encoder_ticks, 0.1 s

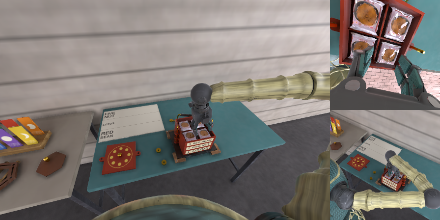R joints 120 61 59 135 92 88 -113, 529 -282 182, 2 -21 -98, 5 -98 21, 65. Torso joints 618. Base. Head -10 41. Camera 133 -15 694, 74 -13 -66, -17 -98 0
3410,2737,2724,3578,3095,3053,760,65,618,0,0,2048,1935,2518

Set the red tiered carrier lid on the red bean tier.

3388,2713,2764,3582,3143,2989,788,65,618,0,0,2048,1936,2518
